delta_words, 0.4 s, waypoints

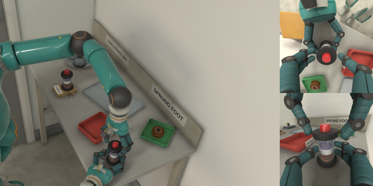R 16 905 718, 39 14 91, 92 0 -39, 39, tips 0 -28 145, 12 27 146, -12 28 146. L 16 853 718, 0 100 0, -80 0 60, 60, tips 0 39 146, 12 -38 147, -12 -38 146. Base. Camera 942, 8 63 77, 99 -13 0

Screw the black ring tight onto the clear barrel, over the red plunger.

R right 0 close 15t500509498i500493499m500493499 L down 2 ccw 45 close 1t500499500i500500500m500500500 B500500500
